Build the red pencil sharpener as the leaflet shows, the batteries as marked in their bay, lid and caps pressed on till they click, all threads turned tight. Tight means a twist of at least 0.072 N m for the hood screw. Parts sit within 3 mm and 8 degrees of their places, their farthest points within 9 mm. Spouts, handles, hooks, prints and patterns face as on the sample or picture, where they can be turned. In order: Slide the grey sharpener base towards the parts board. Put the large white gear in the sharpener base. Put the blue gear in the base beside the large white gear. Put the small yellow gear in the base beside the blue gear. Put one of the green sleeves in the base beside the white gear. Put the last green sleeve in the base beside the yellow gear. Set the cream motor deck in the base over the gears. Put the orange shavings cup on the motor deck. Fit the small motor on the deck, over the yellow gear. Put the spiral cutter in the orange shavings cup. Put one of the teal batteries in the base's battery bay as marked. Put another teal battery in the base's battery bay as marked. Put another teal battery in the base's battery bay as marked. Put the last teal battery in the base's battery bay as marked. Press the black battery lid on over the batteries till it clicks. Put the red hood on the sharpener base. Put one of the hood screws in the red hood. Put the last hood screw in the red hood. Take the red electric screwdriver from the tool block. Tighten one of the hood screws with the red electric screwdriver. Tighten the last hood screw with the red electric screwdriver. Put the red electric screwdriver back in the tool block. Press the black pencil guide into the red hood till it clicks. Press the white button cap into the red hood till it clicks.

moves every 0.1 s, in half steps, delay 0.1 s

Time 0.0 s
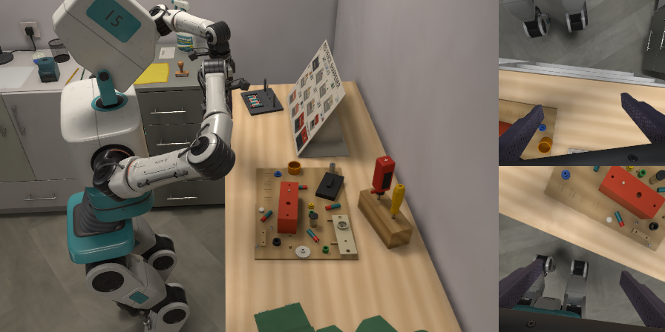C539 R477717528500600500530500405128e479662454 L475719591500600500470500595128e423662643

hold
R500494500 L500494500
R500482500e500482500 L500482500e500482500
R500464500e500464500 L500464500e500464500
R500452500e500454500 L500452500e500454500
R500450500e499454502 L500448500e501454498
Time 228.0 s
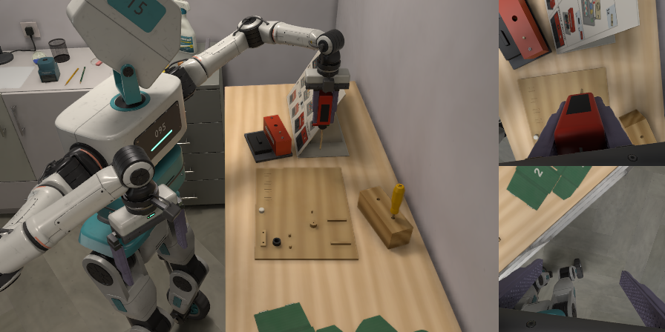C539 R443701409500600500424500435128e376663383 L559716556499600499600501493042e509662606

B500500434
B500500442
B500500452
L499498502 B500500464
B500500477
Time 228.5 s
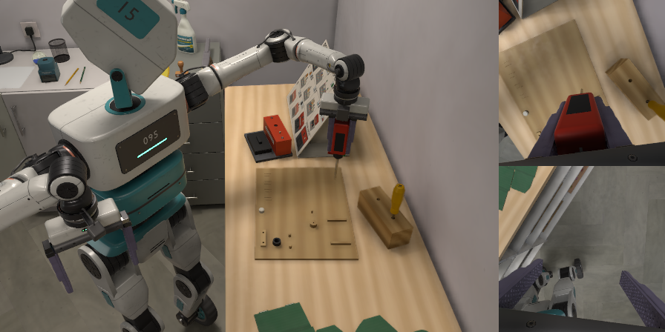C539 R419701404500600500412500453128e349663392 L564716521499600499596501471042e525662583

R502500500 B500500490
L499498504
hold
hold
hold
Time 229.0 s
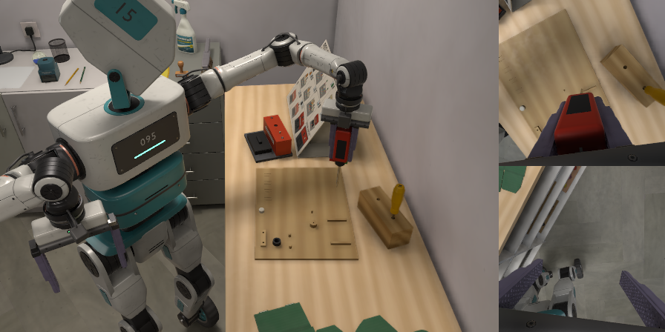C539 R416701403500600500411500455128e347663393 L564716517499600499595500469042e526662582

L504490499500496500500
L514484499500492500500
L531484498500486500500
L545490496500478498500
L554498496500470498500
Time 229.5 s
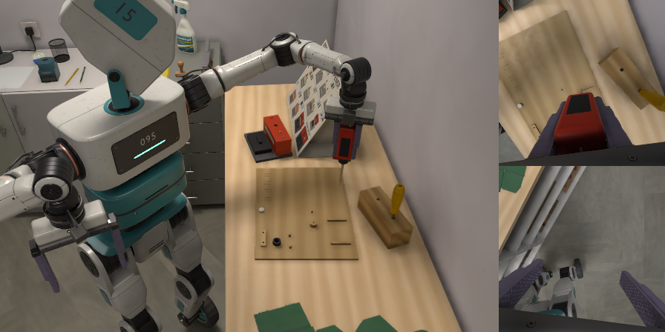C539 R416701403500600500410500455128e347663393 L569714517499600499597501477042e527660577

L558504494502466498500
L558508494502466498500
L556508494500466498500
L556512496500464498500
L556516496500466498500
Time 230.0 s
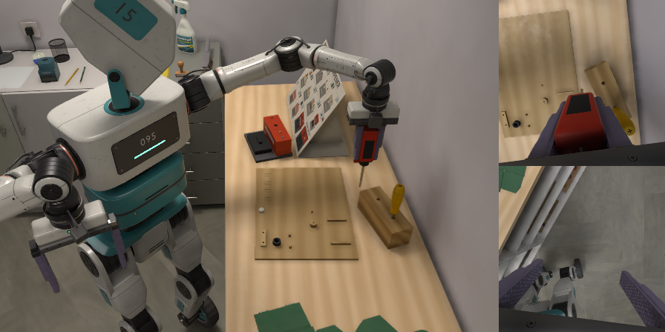C539 R416701403500600500411500455128e347663393 L584716515499600499600501508042e531660565

L552520495502470498500
L545522496502474498500
L533520496500480498500
L519516497500488498500
L508508499
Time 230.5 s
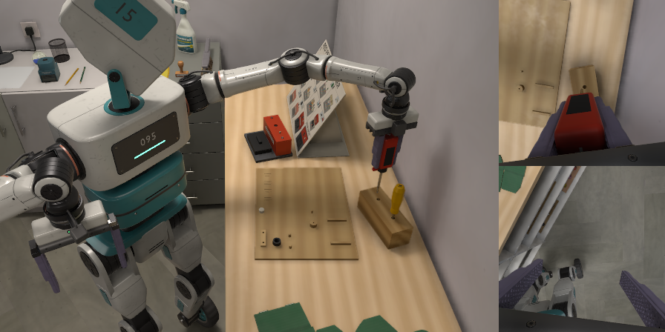C539 R416701403500600500410500455128e347663393 L596722514500600500595500532042e532663553

hold
hold
hold
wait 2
L500496502
hold
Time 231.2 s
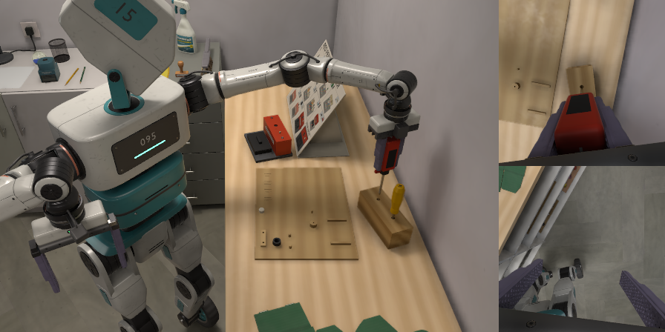C539 R416701403500600500410500455128e347663393 L596722514500600501594500533042e532663553

hold
hold
L498504498
L498512498
L498522498
L500526500
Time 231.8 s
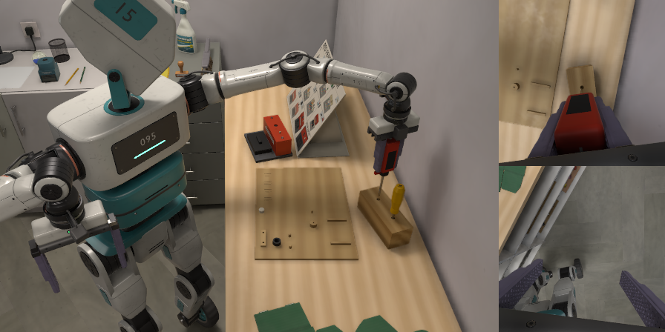C539 R416701403500600500410500455128e347663393 L596724514500600501594500533042e533664553

L500526500
L500528500
L500540500
L500552500
L500550500
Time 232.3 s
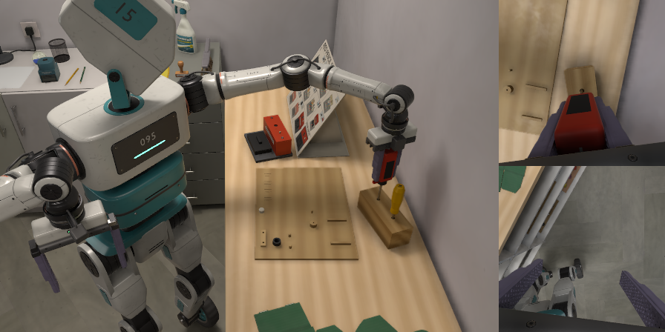C539 R416701403500600500411500455128e347663393 L596736514500600501594500533042e534669555

L500540500
L498524500
L498514500
hold
L500500500
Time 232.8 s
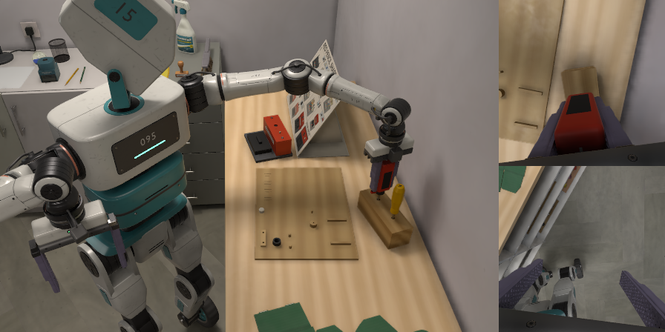C539 R416701403500600500410500455128e347663393 L596743514500600501594499533042e534671556

hold
hold
L498498500500500500526
hold
hold
L500500500
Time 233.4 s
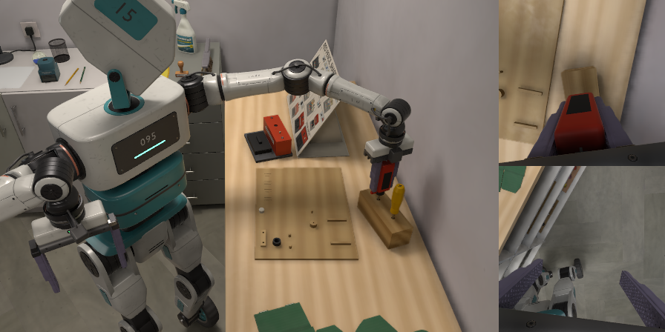C539 R416701403500600500410500455128e347663393 L596743514500600501594499533063e534671556

L500502502
L496502511
L491500527
L485498546
L479500559e487488569
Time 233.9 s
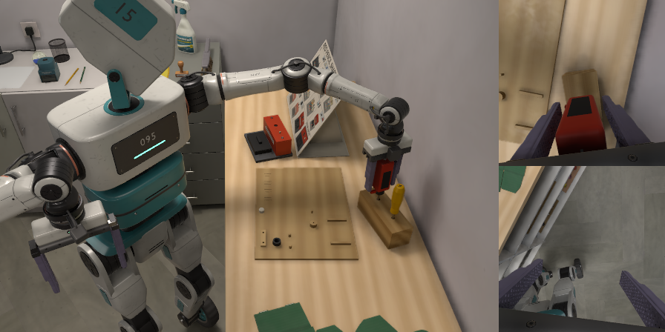C539 R416701403500600500411500455128e347663393 L595743518500600501594499533068e533671563

L482500552e488492557
L488500534
L493500517
hold
hold
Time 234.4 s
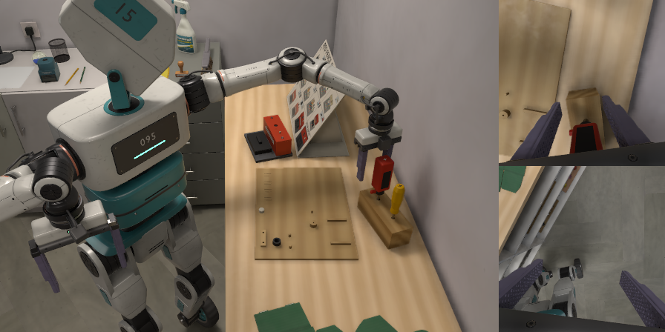C539 R416701403500600500410500455128e347663393 L591743528500600500594499533068e531670573

hold
hold
L494490501500502500500
L486480499500504500500
L462474497500506500500
L438474495500510500500
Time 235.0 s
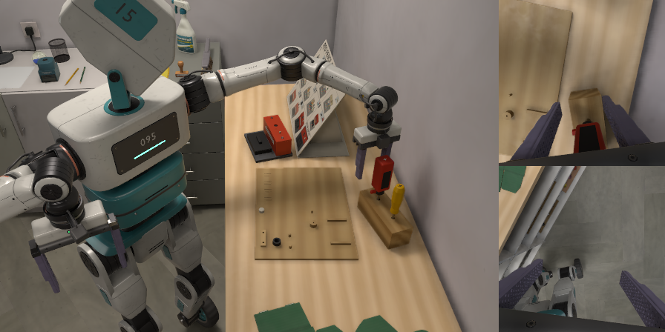C539 R416701403500600500410500455128e347663393 L589740528500600500595499531068e530669576

L417478489500516500500
L406484481500518502500
L401490472500520502500
L403494462500522502500
L407498455500522502500
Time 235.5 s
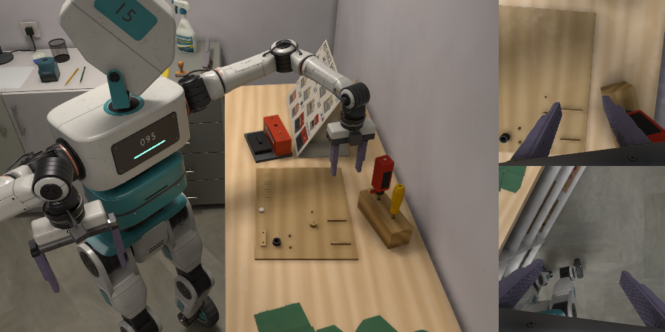C539 R416701403500600500410500455128e347663393 L568736524501600500598499518068e526669586

L410502445500522502500e504486487
L416504434500524502500
L424506427500524502500
L433508421499524504500
L440508416500524502500
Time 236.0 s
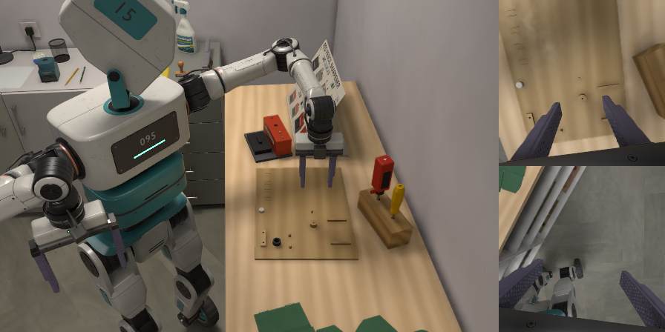C539 R416701403500600500410500455128e347663393 L543737506501600500600499494068e529665577

L449508409500522502500e517478416
L458510405500522502500e513478407
L469508403498520500500
L475510402498520500500
L486508410498518502500
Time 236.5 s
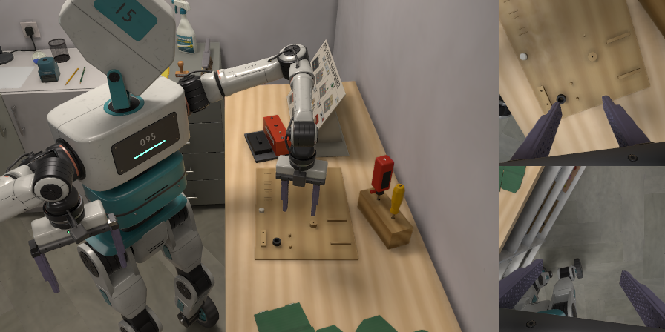C539 R416701403500600500410500455128e347663393 L532739483500600501597500475068e532661557

L492508421498514502500
L498506443498508500500
L500502465
L501500484
hold
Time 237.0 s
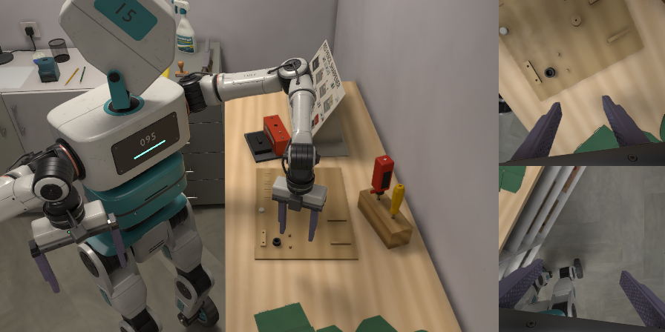C539 R416701403500600500411500455128e347663393 L530740465500600500594500465068e531662539

hold
L502500502500502500500
hold
L500500500500500500500
B500500501
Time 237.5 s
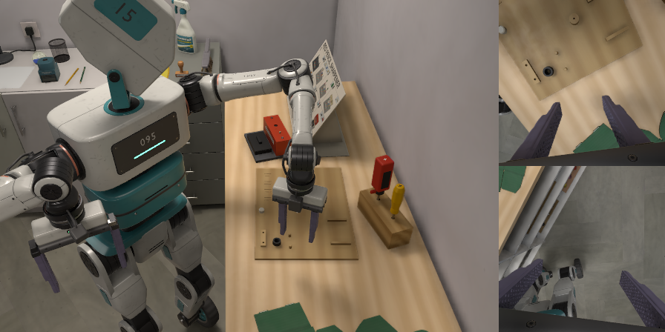C539 R416701403500600500410500455128e347663393 L530740464500600500593500464068e531662539

B500500510
B500500525
L502500502 B500500542
R504500501 B500500555
R504500501 L501500502 B500500563
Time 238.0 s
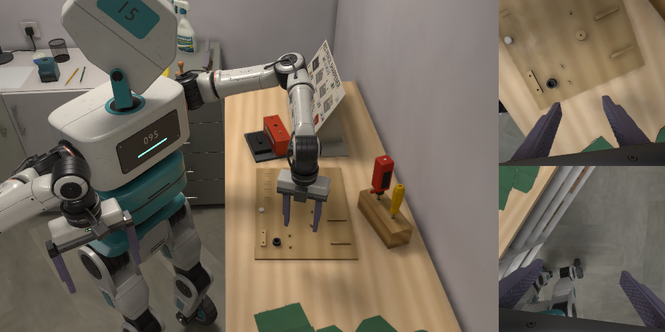C539 R426701404500600500415500447128e356663389 L534740476500600500596500473068e529662547

L501500502 B500500566
B500500563
B500500555
L498500499 B500500542
R498500499 L499500497 B500500526
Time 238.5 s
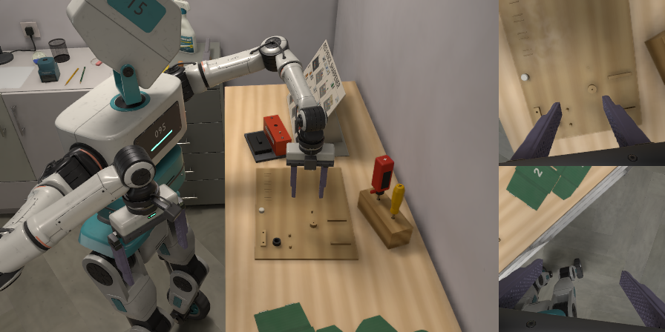C539 R453701413500600500430500429128e391663381 L540740508500600500600500497068e517662579

L499500497
R497500498 L499500497
L499500497
hold
hold
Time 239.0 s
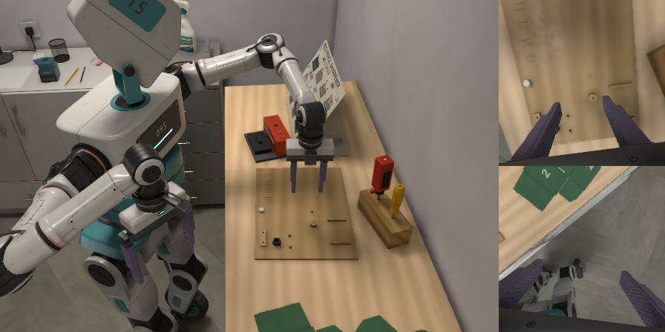C539 R454701413500600500431500428128e393663380 L540740509500600500600500498068e516662580

L496504495500504500500
L490508489500508500500
L484514484500516500500
L482518480500526500500
L479520476500532500500
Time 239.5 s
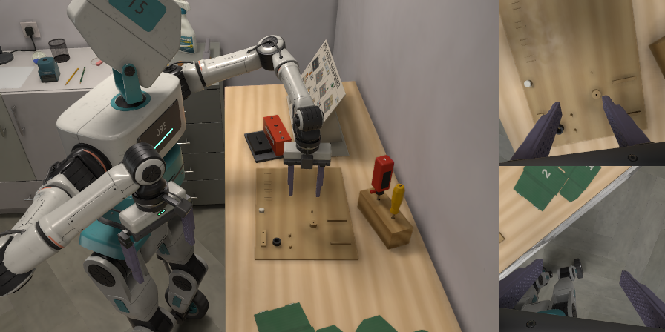C539 R454701413500600500431500428128e393663380 L537743506500600500599500486068e517663577

L478522474500534500473
L477522475500536500500
L479520476500538500500
L479520476498538499500
L479520476498536499500
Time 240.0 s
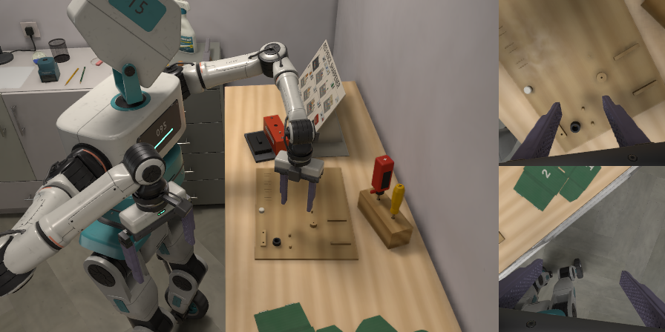C539 R454701413500600500431500428128e393663380 L531749500500600500589500454047e518666572

L478518478500536500500
L480518479500536500500
L483520478500536500500
L481520477500536500500
L478520478499536502500
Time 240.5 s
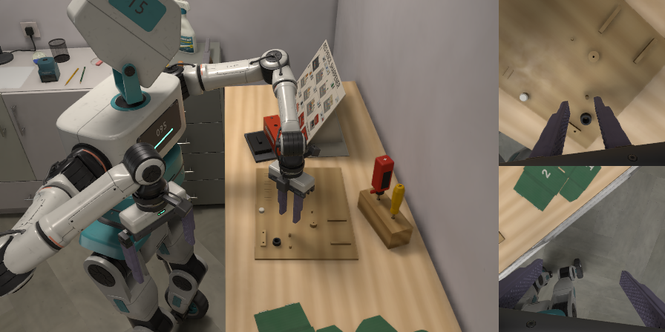C539 R454701413500600500431500428128e393663380 L526754494500600500568500426041e518670566

L478520478499536502500
L479520476500536500500
L477522475500536500500
L477520475500534500500
L479520476498528499500
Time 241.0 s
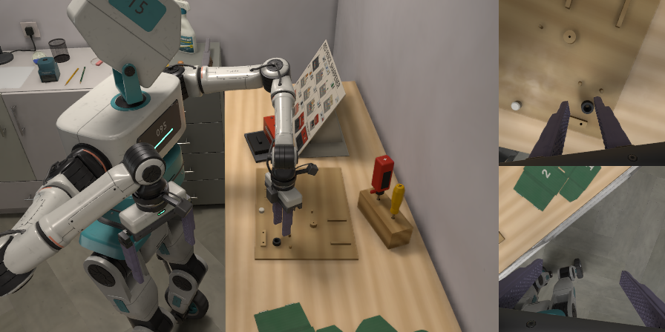C539 R454701413500600500431500428128e393663380 L520760487500600500539501408041e519673560

L485516482498520499500
L488510488500512500500
L494504494
hold
hold
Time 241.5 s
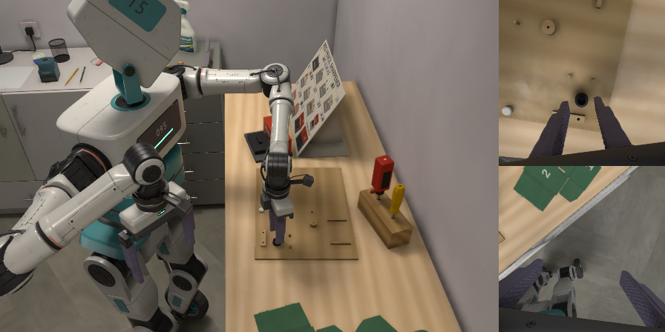C539 R454701413500600500431500428128e393663380 L517762484500600500530500404041e518675557

L500508500
L500516500
L499524502
L499530502e500508493
L500526500
L503518499
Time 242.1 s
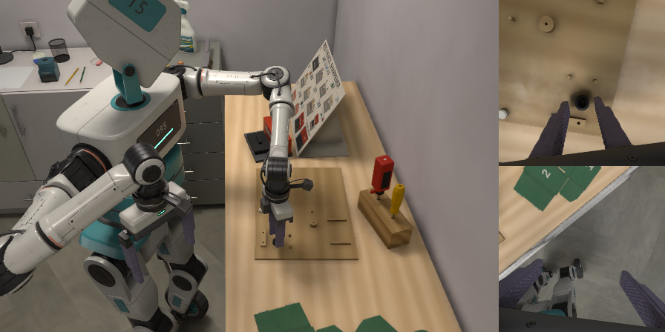C539 R454701413500600500431500428128e393663380 L517767484500600500530500404041e518677556

L502510501
hold
hold
L500500500500500500474
hold
hold
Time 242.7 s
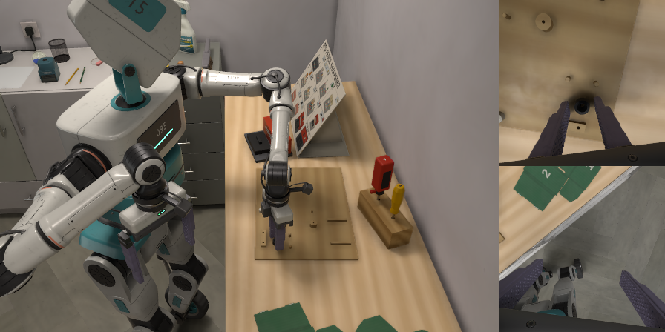C539 R454701413500600500431500428128e393663380 L517770484500600500530500405041e518678555

hold
hold
hold
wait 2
L500488500
L500476504
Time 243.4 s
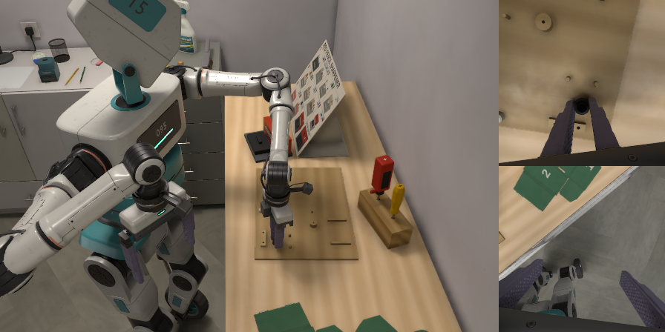C539 R454701413500600500431500428128e393663380 L517770484500600500530500405024e518678555

L500466523500496500500
L501464549500490500500
L502466575500482500500
L504470593500478500500
L503474601502476501500
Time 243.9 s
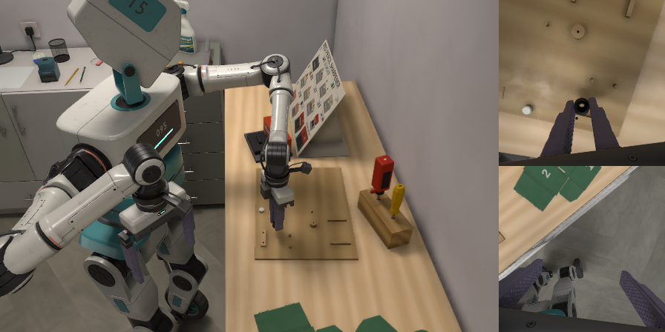C539 R454701413500600500431500428128e393663380 L518760499501600499541499409024e518671572

L504476604502474501500
L504478604502472501500
L502480603502472501500e467488601
L502480603502470501500e459492599
L502480603502468501500e451502599
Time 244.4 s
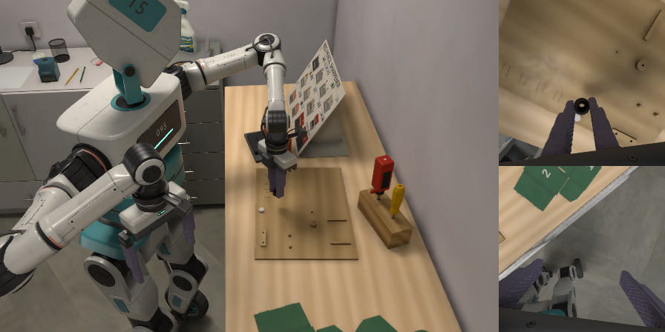C539 R454701413500600500431500428128e393663380 L518754528501600499563499422024e510669601

L504482604502468501500e444508597
L504484604502470501500
L504486604502470501500
L504486604502468501500
L503486606502468501500
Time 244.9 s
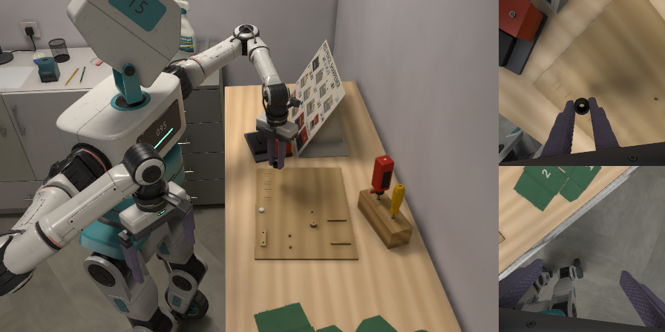C539 R454701413500600500431500428128e393663380 L519750553500600499581499442024e496672622

L506486605502468501500
L504488604502470501500
L504490604503470499500
L506492605503472499500
L505494607502472501500e431540522
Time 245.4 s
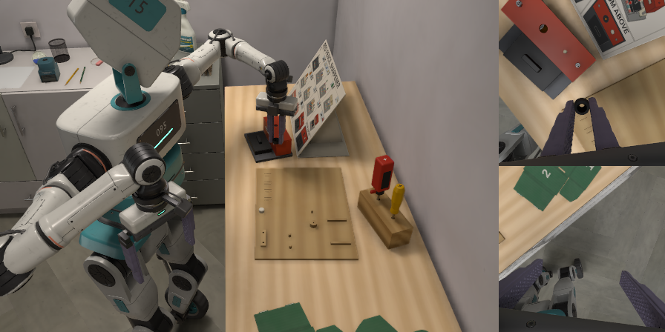C539 R454701413500600500431500428128e393663380 L520747582500600499595499468024e473682638

L503498606502472501500
L505502603502474501500
L503510594502480501500
L503518578503484499500e462518506
L502520552503488499500e476516502
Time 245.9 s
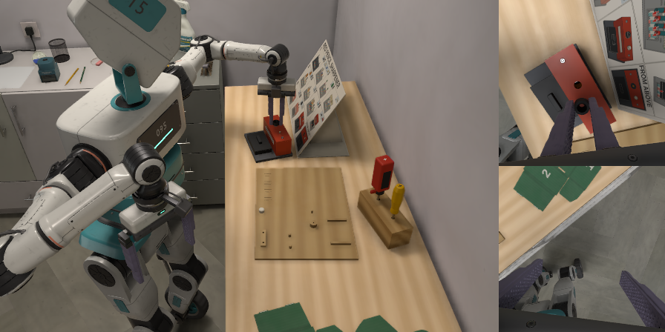C539 R454701413500600500431500428128e393663380 L521748610500600499600500492024e454692643

L501520526
L502512508501498498500
hold
L500500500
hold
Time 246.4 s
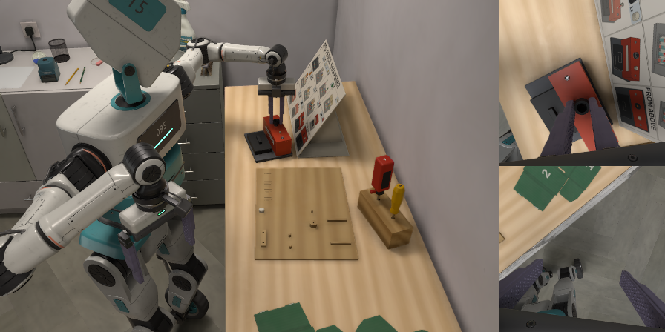C539 R454701413500600500431500428128e393663380 L521751614501600500600499495024e452693643

hold
hold
L501500498
L502500497
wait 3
L500502500
L497504501
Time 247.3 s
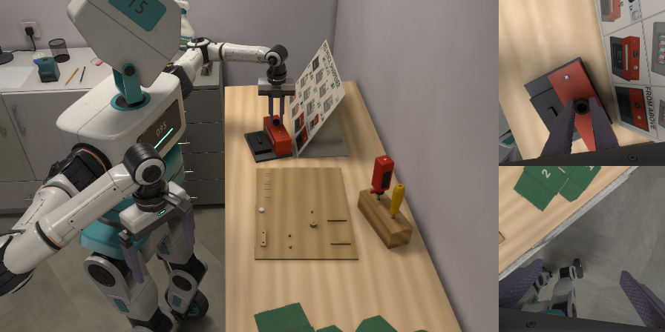C539 R454701413500600500431500428128e393663380 L521751614501600500600499495024e453693643

L497506501
L497506501
L500508500
L500510500
L500512500
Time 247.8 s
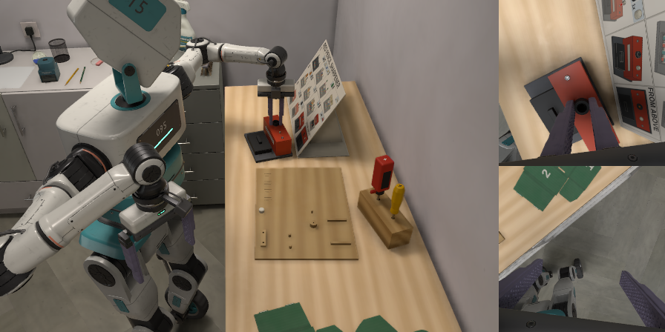C539 R454701413500600500431500428128e393663380 L521753614500600500600500495024e452693643

L500512500
L500514500
L500518500501500503500
L500520500
hold
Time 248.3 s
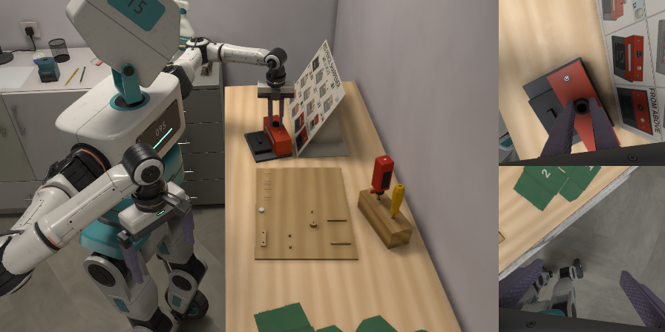C539 R453701413500600500431500428128e393663380 L521754614500600501600500494024e453692643

hold
L500508500
L500500500
hold
L500498500
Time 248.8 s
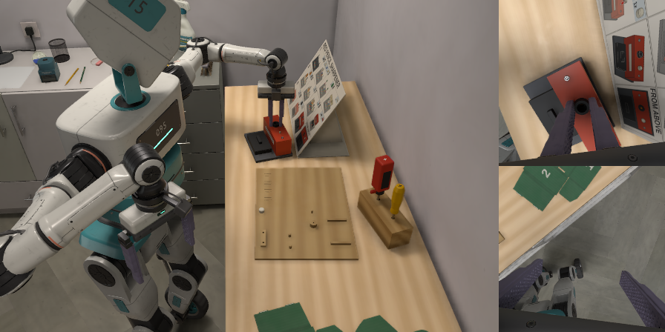C539 R454701413500600500431500428128e393663380 L521754614500600500600500494024e452692643

hold
hold
L500498500500500500510
hold
hold
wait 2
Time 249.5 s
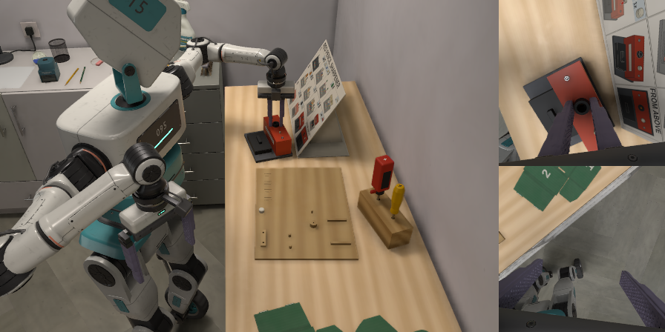C539 R454701413500600500431500428128e393663380 L521753614500600500600500495034e452692643

hold
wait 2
L500490500
L500478496
L498468476500508500500
L493466452500516500500e520498498
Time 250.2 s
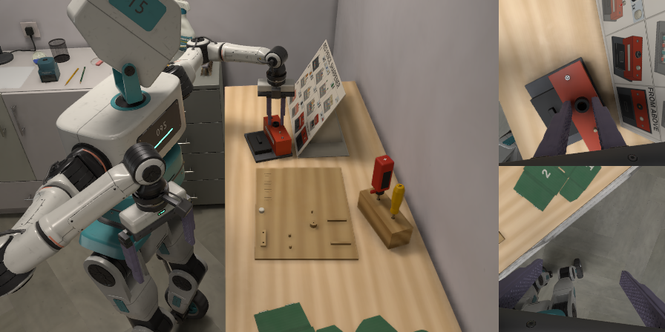C539 R454701413500600500431500428128e393663380 L521750613500600500600500494034e453692643

L490478427500524500500e531496495
L486492409499530502500
L485504403499532502500
L484512405500534500500
L484514408498536499500
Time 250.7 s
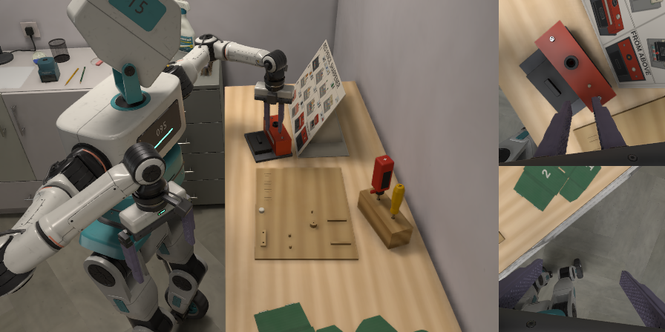C539 R454701413500600500431500428128e393663380 L518747594500600501596500472034e462688642

L485514410497536501500
L488516414497534501500
L488516414497534501500
L487518416498534499500
L487518416500536500500
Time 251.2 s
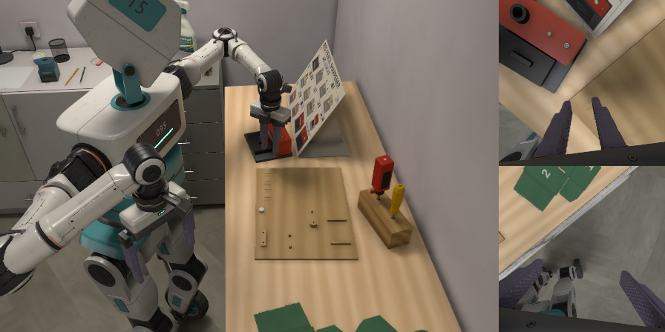C539 R454701413500600500431500428128e393663380 L514751567500600500579500439034e483678633

L488518417500536500500e574468444
L488520414497534501500e572468433
L489520412497534501500
L487522411497534501500
L485524408498534499500
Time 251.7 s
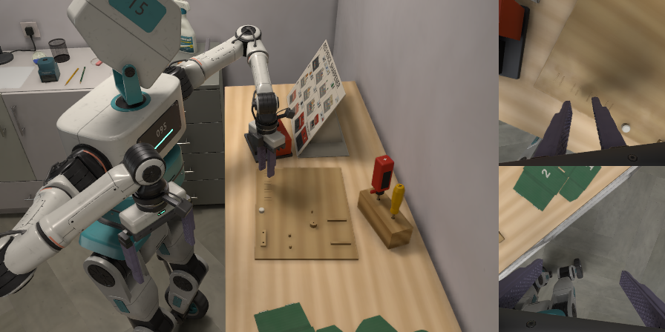C539 R454701413500600500431500428128e393663380 L510757544500600501555501417034e503671613

L486524406498534499500
L489522412498528499500
L490520427497522501500e534502422
L491514448497514501500e521498445
L495510469498508499500
